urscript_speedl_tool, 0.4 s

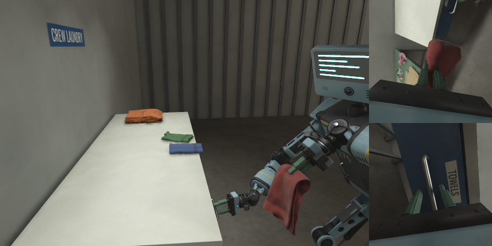R 149 809 1105, -96 13 -25, -13 -99 -2, 43. L 378 435 789, -71 71 -4, 70 71 3, 13. Base. Camera 1489, -1 29 96, 100 2 0

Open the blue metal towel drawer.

speedl(in_tool([-0.003, -0.001, 0.029, 0.02, 0.00, 0.00]), a=5) # right
rq_move(163) # right
speedl(in_tool([0.000, 0.000, 0.000, 0.00, 0.00, 0.00]), a=5) # left
rq_move(238) # left
set_base([0.000, 0.000, 0.000])
